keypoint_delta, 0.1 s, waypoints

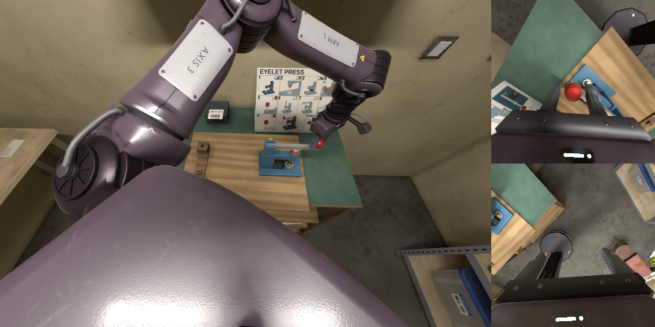R 459 263 17, 0 100 0, 77 0 -64, 110. L 268 481 373, -1 100 -2, -83 -1 -55, 49. Base. Head 40 59. Camera 686, 0 86 51, 100 0 0

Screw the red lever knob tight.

R500500500501501501501500501 L501494500498500500498500500 B500500500 E497500
